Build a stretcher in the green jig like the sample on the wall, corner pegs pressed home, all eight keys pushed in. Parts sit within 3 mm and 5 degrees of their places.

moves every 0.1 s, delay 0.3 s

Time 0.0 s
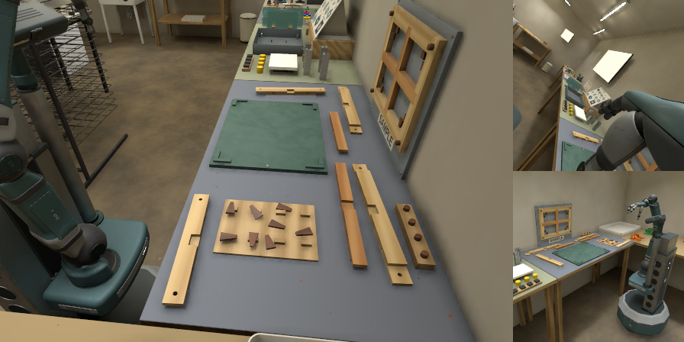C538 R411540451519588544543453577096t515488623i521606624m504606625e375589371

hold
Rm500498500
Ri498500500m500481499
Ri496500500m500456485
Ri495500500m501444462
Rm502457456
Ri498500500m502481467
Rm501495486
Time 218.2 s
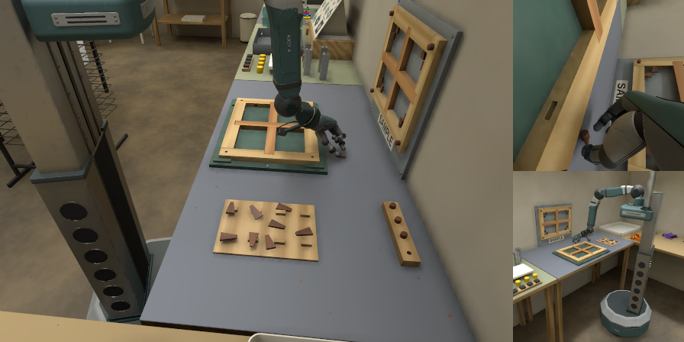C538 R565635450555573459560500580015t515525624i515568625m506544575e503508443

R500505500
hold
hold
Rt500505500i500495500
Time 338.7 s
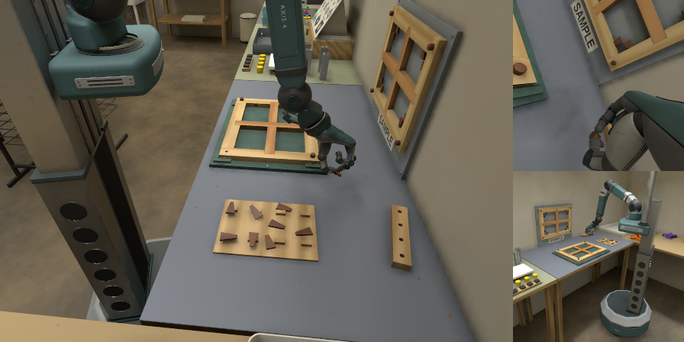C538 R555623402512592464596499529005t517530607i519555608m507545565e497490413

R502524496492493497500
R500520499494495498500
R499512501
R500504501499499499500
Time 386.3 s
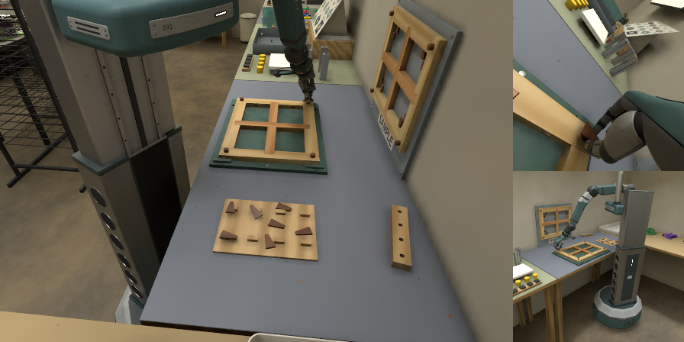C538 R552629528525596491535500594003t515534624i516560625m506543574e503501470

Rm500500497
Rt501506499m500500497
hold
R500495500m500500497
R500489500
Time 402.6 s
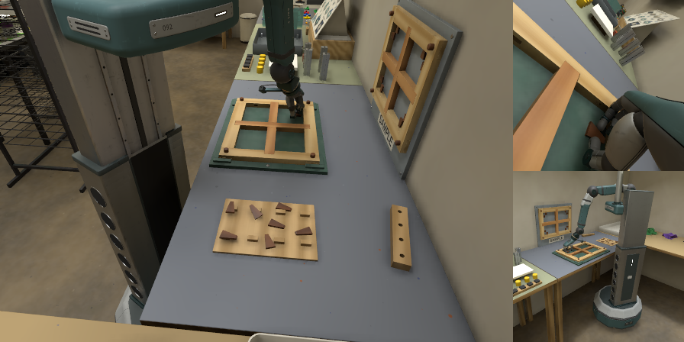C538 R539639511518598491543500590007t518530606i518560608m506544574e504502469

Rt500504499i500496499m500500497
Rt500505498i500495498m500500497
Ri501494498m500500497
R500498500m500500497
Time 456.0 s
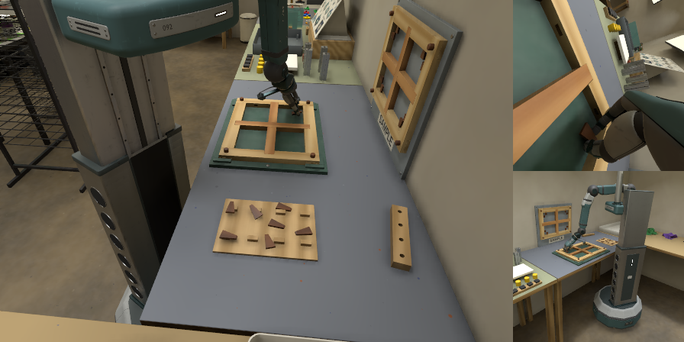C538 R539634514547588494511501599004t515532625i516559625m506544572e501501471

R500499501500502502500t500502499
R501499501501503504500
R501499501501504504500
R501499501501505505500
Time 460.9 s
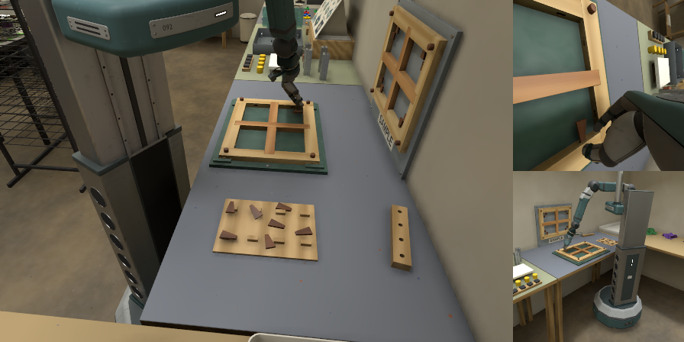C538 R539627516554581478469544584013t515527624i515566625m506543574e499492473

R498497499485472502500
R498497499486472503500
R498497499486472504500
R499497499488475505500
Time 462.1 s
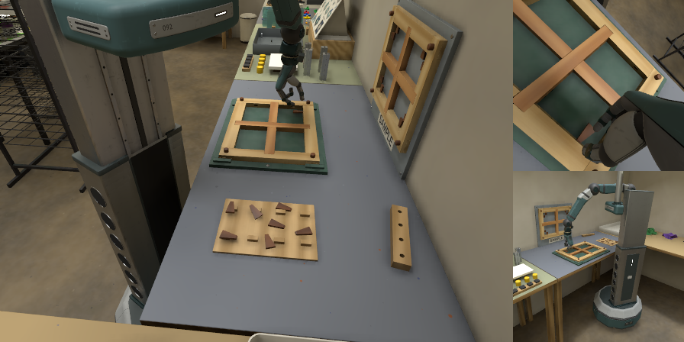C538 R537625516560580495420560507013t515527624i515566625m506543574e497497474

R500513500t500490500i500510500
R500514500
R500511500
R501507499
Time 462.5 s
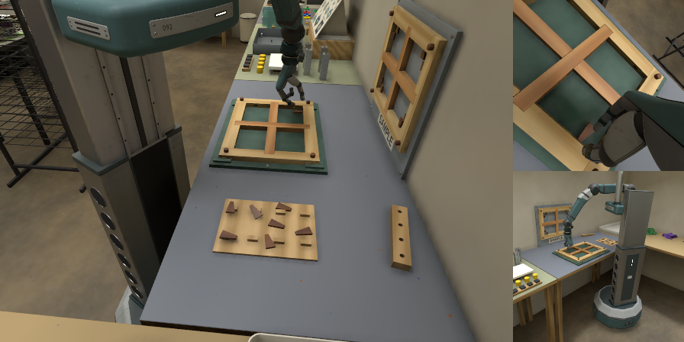C538 R538626516560580494420560507017t515525624i515569625m506544574e497500474

R503502499
R504500499
R504500499
R505500499
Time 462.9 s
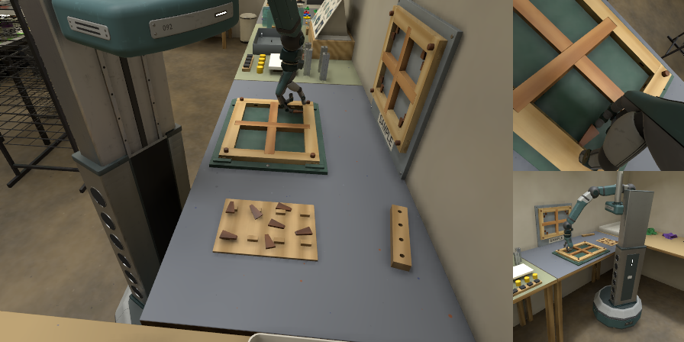C538 R538630516560580494420560507027t515517624i515576625m506544574e498503474

R506500498
R506500498
R507500497
R508500497i501494500
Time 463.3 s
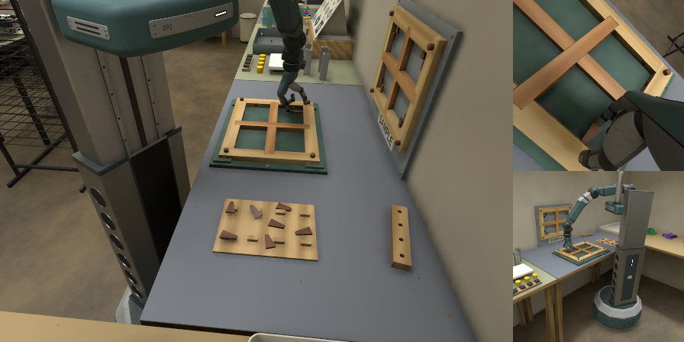C538 R540630515560580494420560507029t515517624i515579625m506544574e498504473

R508501498i501492500
R508501499501500499500i501491500
R509501500i501489500
R510501500i502488500
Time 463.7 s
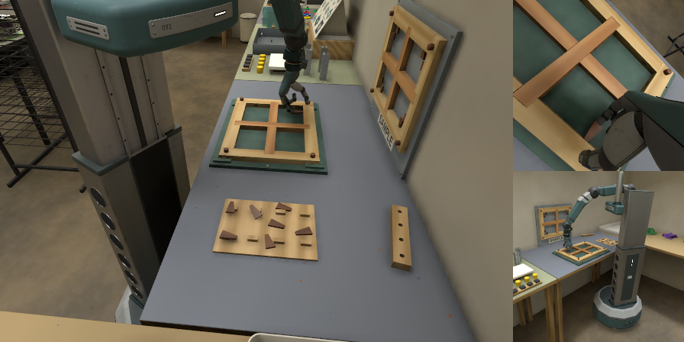C538 R541630514560580494420560507031t515517624i514583625m506544574e499504473

R510501500i502486500
Ri502484499
Ri502483499
Ri502482499
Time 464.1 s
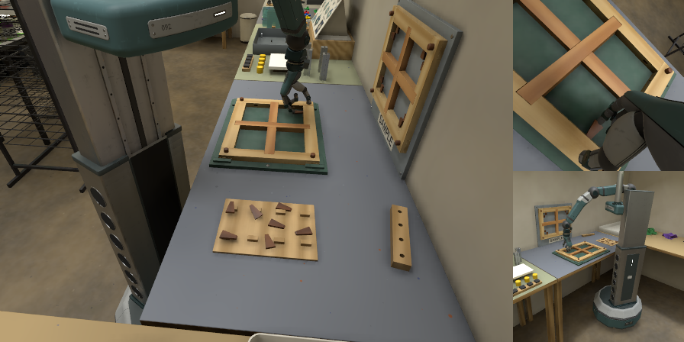C538 R543629514560580494420560507032t515517624i515584625m506544574e500504472

Ri502482498
Ri501481498
Ri501481498
Ri501481498
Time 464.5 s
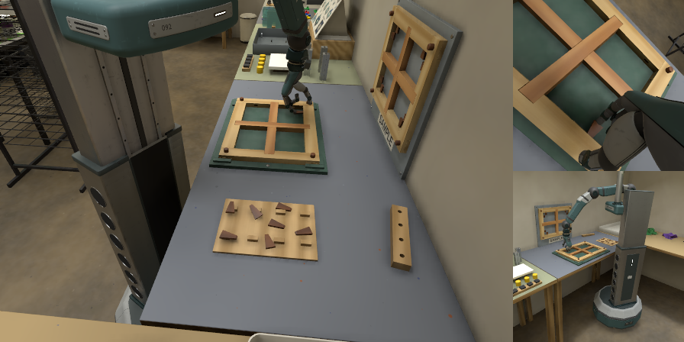C538 R543630514560580494420560507031t515517624i515581626m506544574e500504472

R500498502501499499500
R492496504501498499500i502481497
R488489504501497500500
R489479502i501491498
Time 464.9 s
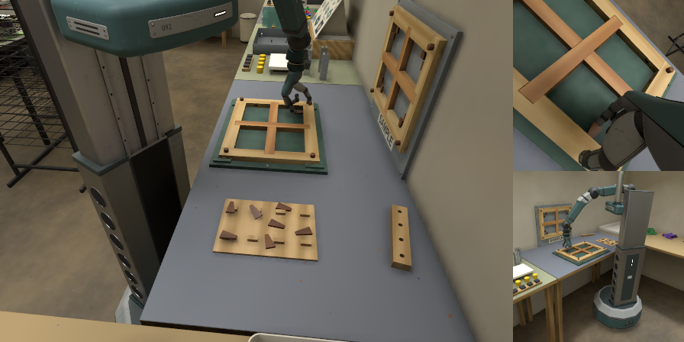C538 R543630514560580494420560507029t515517624i515579626m506544574e500504472

R492480500500499500500i499508501
R496490500i498514502
Ri499513502
Ri499508501
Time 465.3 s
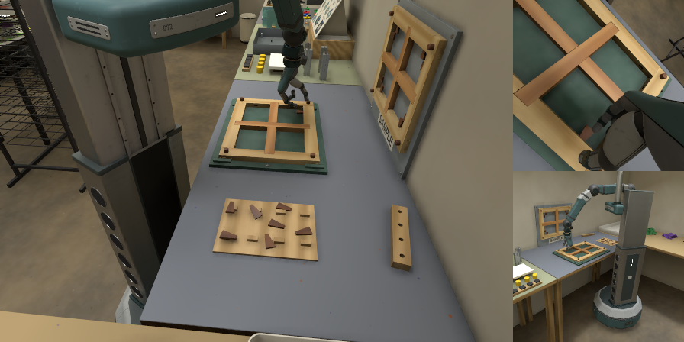C538 R539624515560580497420560505020t515517624i517561623m506544574e498495474

hold
Rt500498500i500503500
Rt500492501i500510501
Rt500482501i500520501
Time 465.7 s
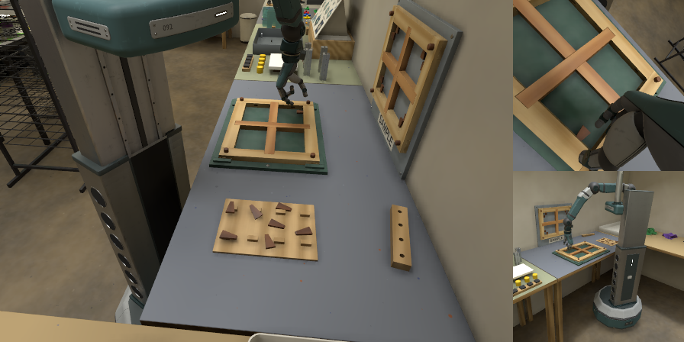C538 R538623516560580497420560504028t515517624i515576625m506544574e498495474

Rt500475499i500524499
Rt500478498i500519497
hold
hold
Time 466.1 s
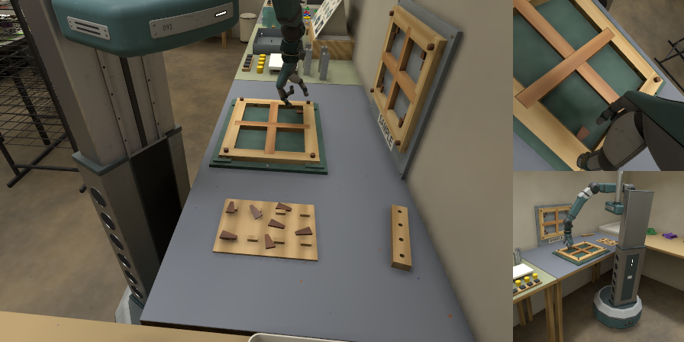C538 R538623516560580497420560504047t515506626i515592627m506544574e498495474

hold
hold
hold
R496501488502505499500t500513501i500491501
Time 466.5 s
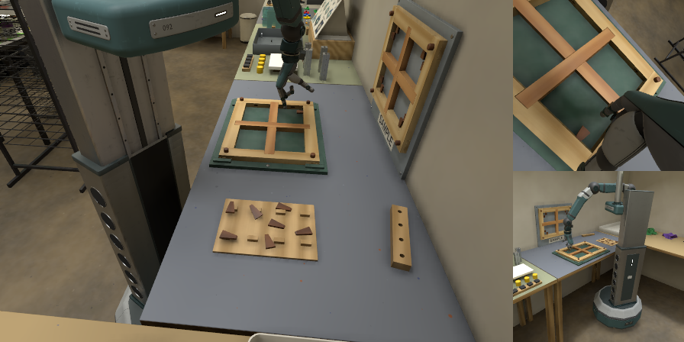C538 R538623516560580497420560504070t515488623i515603624m506544574e498495474

R491502474504511498500t500516500i500487501
R488503460506519497500t500515498
R488504452508524496500t500510493
R489505449509528496500t500512486i500494490
R491505450510529497500t501510485i501490484
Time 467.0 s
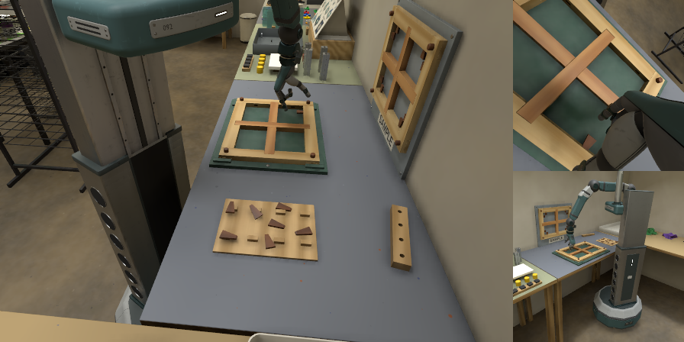C538 R535624506562578492424562519049t515503623i515590627m506544574e499488473

R495505453510530497500t501512489i501490483
R497505454510530498500t501512495i501491490
R501504456510529498500t501508498i501490496
R503504457510529498500t501505499i501490499
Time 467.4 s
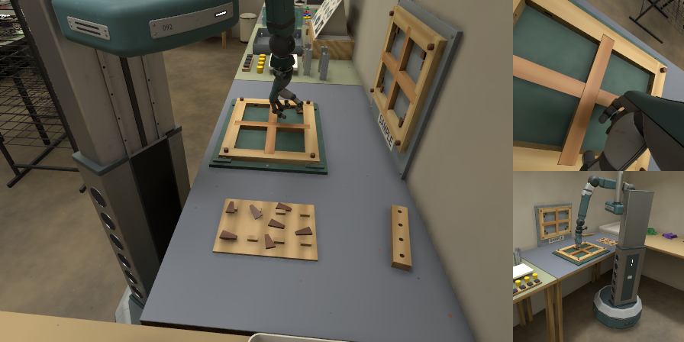C538 R530626484559577477444560557030t516516608i516579611m506544574e504481468

R504505455511529498500t500500499i501495500
R504505453511530498500t500499500i501497500
R503504450510529498500t500499500
R501504448510529498500t500502500
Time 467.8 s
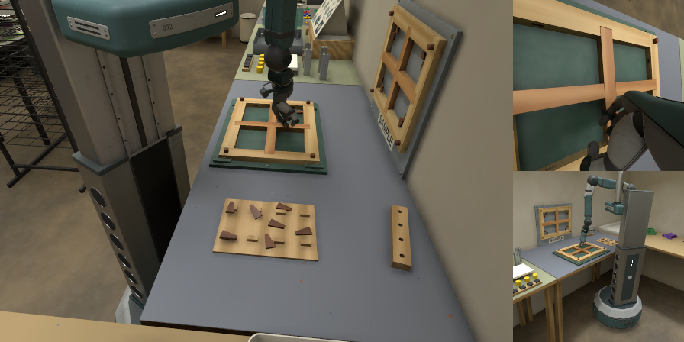C538 R530628465549580465477551583017t517524606i517569608m506544574e512482460

R499503446510530498500t500502499i500497499
R497503444509530498500t501508497i501491496m500500498
R493504443509529497500t500503499i500497499m500500499
R489504442508530497500t500500501i499502501m500500501
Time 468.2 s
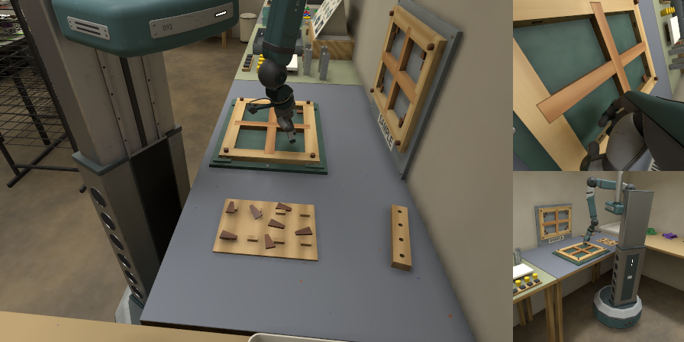C538 R528629444534585459518537591015t517525606i518567608m506544574e522486447

R482503442508530497500
R474503442507530496500m500500501
R466503445507529496500
R460503449506529496500
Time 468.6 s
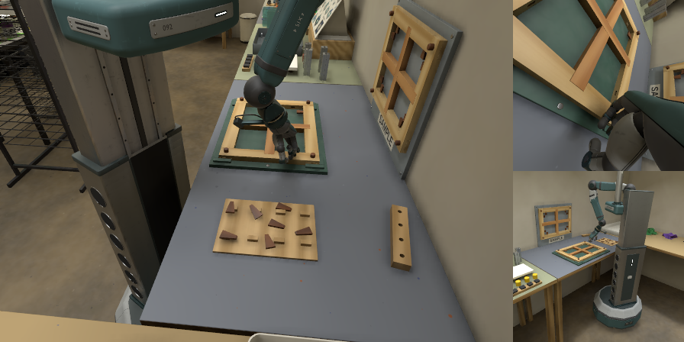C538 R522631421519589458558524578012t517527606i517566607m506543574e531494427

R456503454506530495500
R454502459505530495500
R456502465505530495500
R460502471505530494500
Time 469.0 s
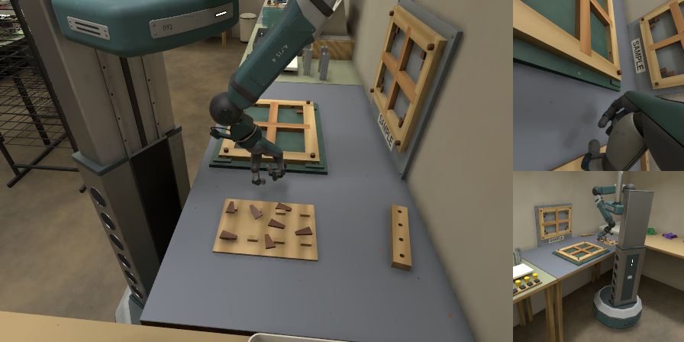C538 R505632401507592462587513547013t517527606i517567608m506544574e533509402

R470503476504527494500
R481502481503522496500
R491501488501513498500
R497500495500505499500
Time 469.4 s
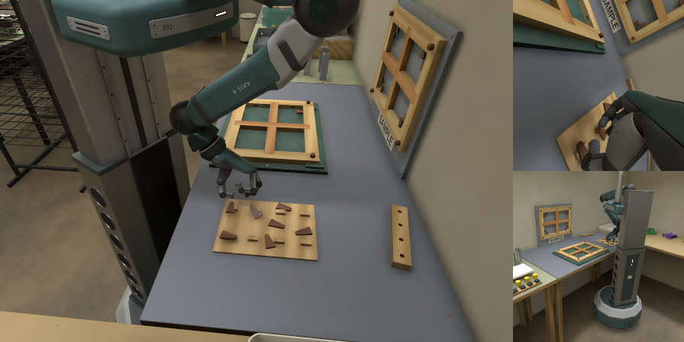C538 R487633389499595468600503506013t517527606i517567608m506543574e524525377

hold
hold
hold
R500505500
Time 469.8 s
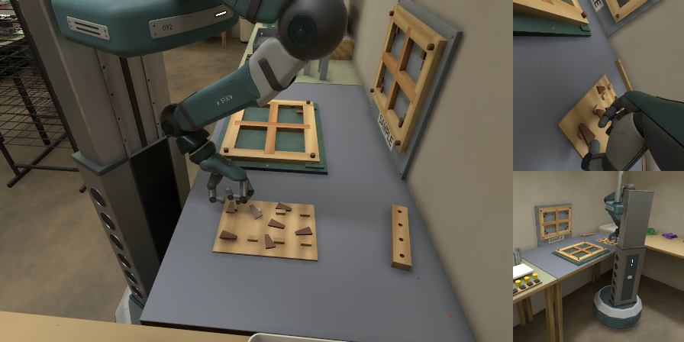C538 R485633386498595469600500494013t517527606i517567608m506543574e520527370

R500510500
R500511500
R501509500
R500506500
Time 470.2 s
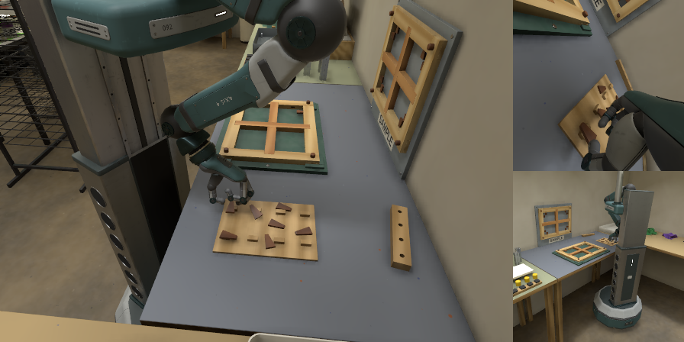C538 R485636386498595469600501494013t517527606i517567608m506543574e520528370

hold
hold
Rt501505500i501496500
hold
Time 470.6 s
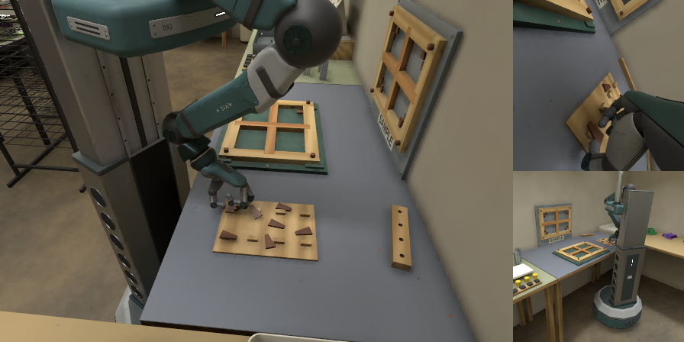C538 R485638386498595469600500494013t517527606i517567607m506543574e519530371

Ri501496501
R500500500i500496501
Rt500501500i500496501
Rt500502500i500495500
Rt500499500i500499500
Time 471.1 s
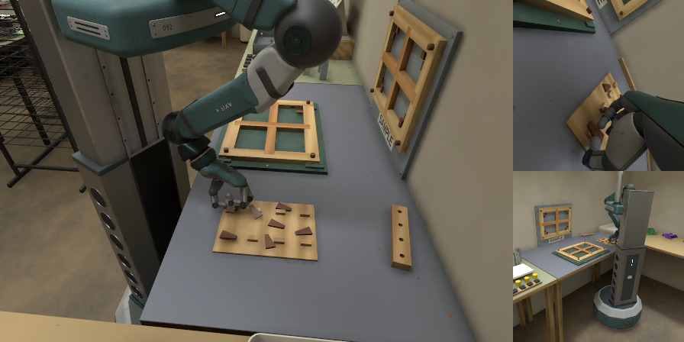C538 R485638386498595469600501494006t518531606i518562608m506543574e519530371

Rt500501499i500498499m500500499
Rt500503498i501496498m500500497
Rt500505497i501495497
Rm500500497
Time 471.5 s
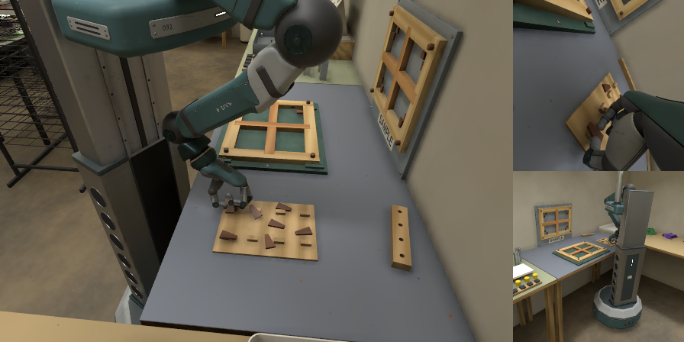C538 R485638386498595469600501494006t518531607i518560608m506543574e519530371

Rt500506497i501494497m500500497
R500500500t500504498i501495498m500500497
R500496500t500503499i501495499m500500497
R500491500t500502499i500496499m500500497
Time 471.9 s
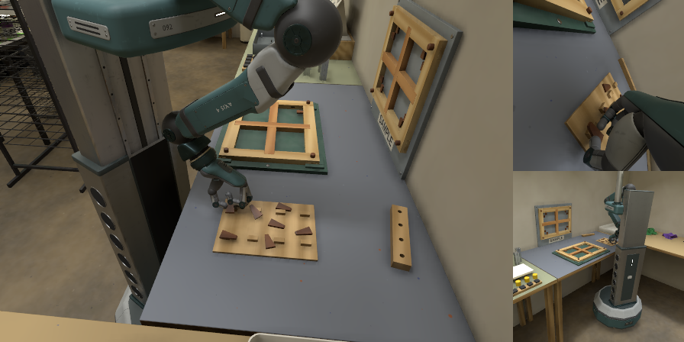C538 R485638386498595469600501494005t518532606i518561608m507544570e519530371

R500485500m500500497
R500482500m500501498
R501487500m500501500
hold
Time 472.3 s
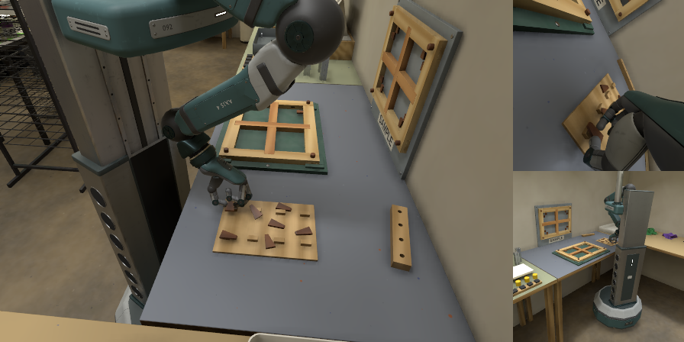C538 R485634386498595469600501495005t518532607i518560608m507544567e520527370

hold
hold
hold
R510500512500490500500
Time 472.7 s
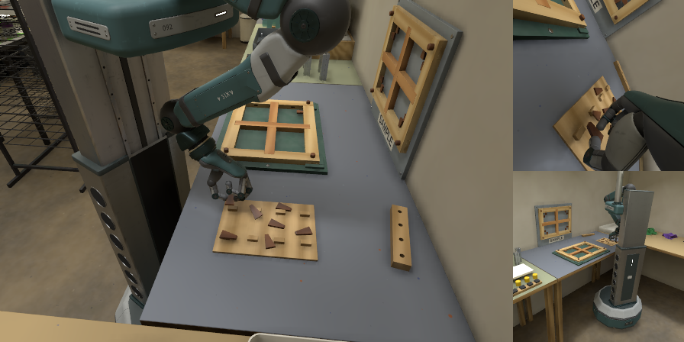C538 R485631386498595469600501495006t518532607i518560608m507545566e521525370

R522499525500480500500
R534499535500474500500
R543499540500473500500
R545499544501475500500
R543499547501478500500t500503498i501496498
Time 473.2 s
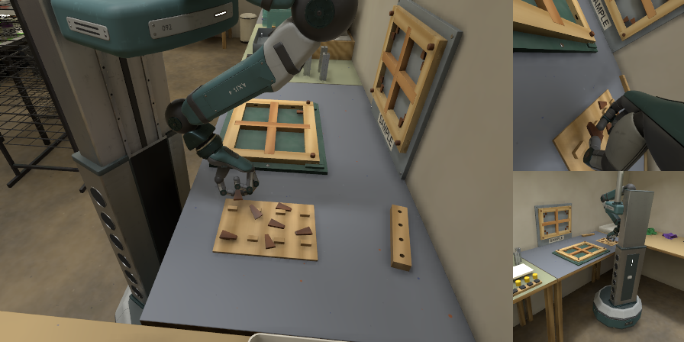C538 R494631395505595470598501519006t518532607i518560608m507545566e528520388

R538499550501479500500t500504498i501495498m500500499
R534499553500480500500i501494497m500500498
R529499556501482500500t500505498m500500497
R524499558501483500500t500506497
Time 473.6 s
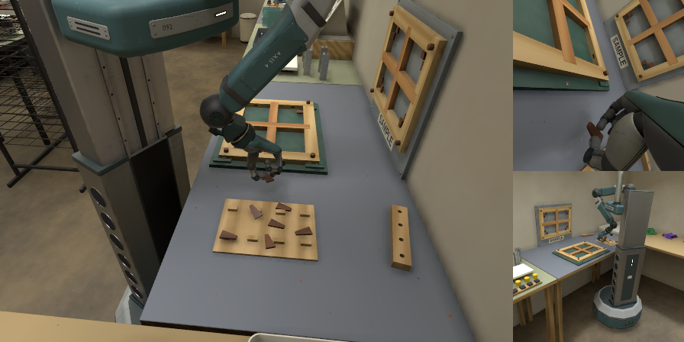C538 R513631413515595473586501551006t518532607i518560608m507545566e532506417

R520499560501484500500i501493497
R517498562501484500500
R514498562501485500500
R513499562501487500500
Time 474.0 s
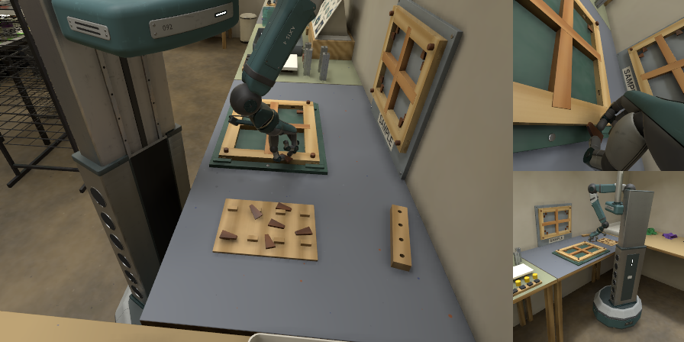C538 R525631437521595478570501571006t518532607i518560608m507545564e527497438

R512499562501488500500
R510498562501489501500
R510498563501490501500
R510498563501491500500
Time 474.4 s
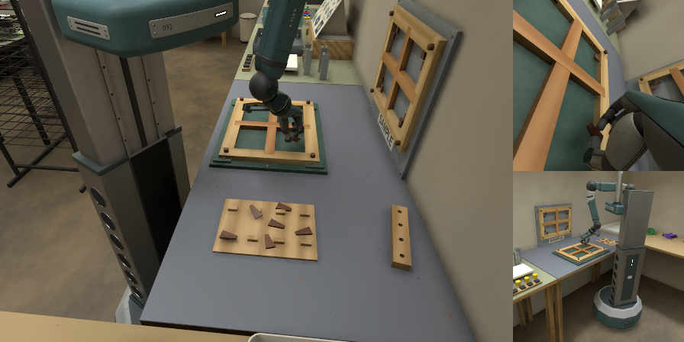C538 R533630463525595483555500584006t518532607i518560609m507545563e518492453

R510498562501492500500
R511498561500492500500
R513499561500493500500
R515499560501495500500
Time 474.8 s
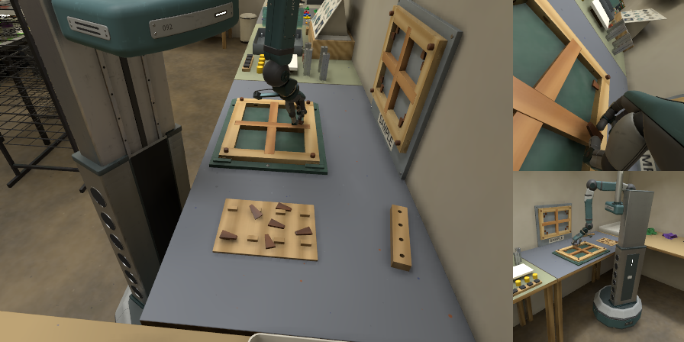C538 R539630489527596487543500590006t518532607i518560609m507545563e510490463

R517498559501496501500
R518498555500497500500
R515498544501497500500
R510499530
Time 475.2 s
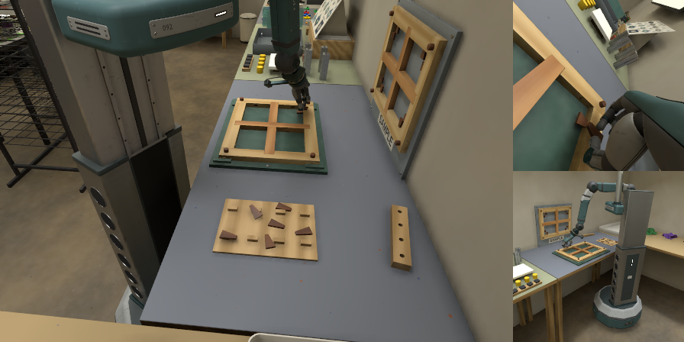C538 R547629514527596489535501594006t518532607i518560609m507545563e505495468

R505499516
Rt500504498i501494497m500501499
Rt500503498i501496497
Rt500502499i501496498m500500501
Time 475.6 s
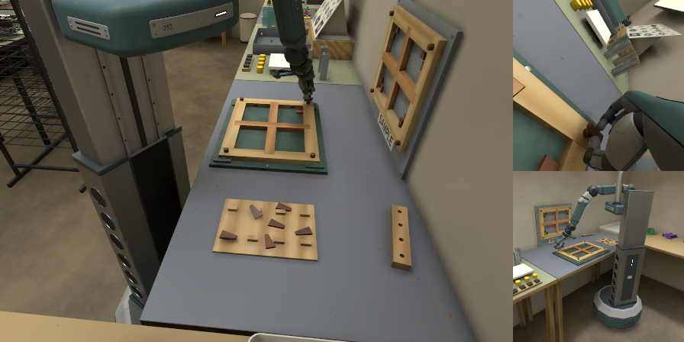C538 R552629528527596490533500595006t518532607i518560609m507545563e503502470

Rm500499503
R500502500
R500505499m500499502
R499506499
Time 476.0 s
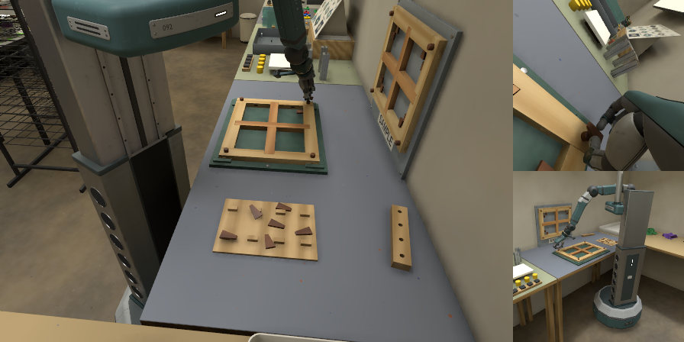C538 R552629528527596491533500595006t518532607i518560608m507545564e503502470

R500504499
R500502500
R500501500
hold
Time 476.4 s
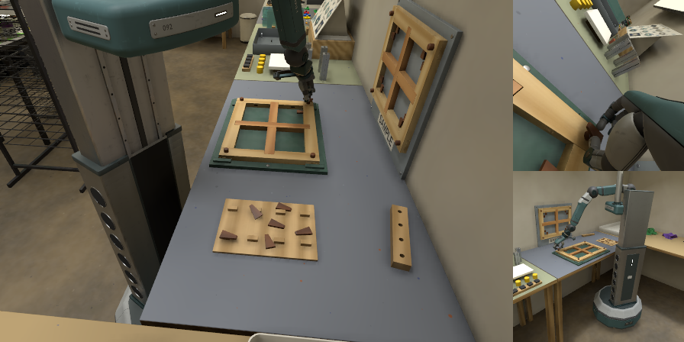C538 R552631528527596491533500595005t518532607i518560608m507544566e503504470

hold
Ri500497499m500500501
Rt500501500i500499500m500500501
Rt500499500i500501500m500500499
Rt500496501i500503500m500500499
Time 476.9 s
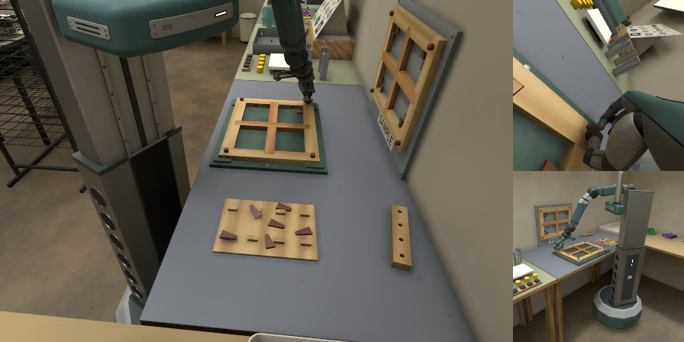C538 R552631528527596491533500595005t518532607i518560608m507544566e503504470

Rt500494500i500506499
Ri499507499m500500504
Rt499497499m500500506
Rm500500506
